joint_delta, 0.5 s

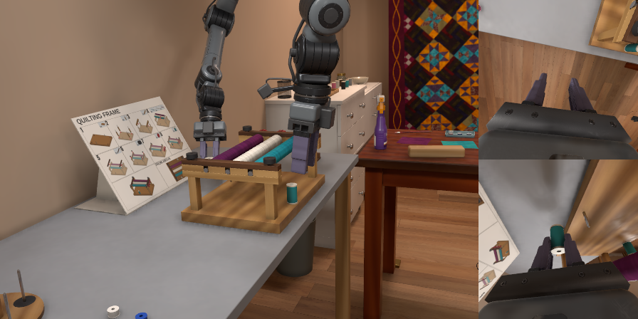R joints 26 28 -95 82 -13 -22 31, 260 -6 892, 11 48 -87, -98 20 -1, 26. L joints 29 93 -115 109 2 -12 -122, 91 497 1012, 12 -7 -99, -51 -86 0, 44. Torso joints 747. Base. Camera 293 1357 1262, -9 -96 -26, -99 11 -6

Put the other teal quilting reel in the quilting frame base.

R562504461543381535420474
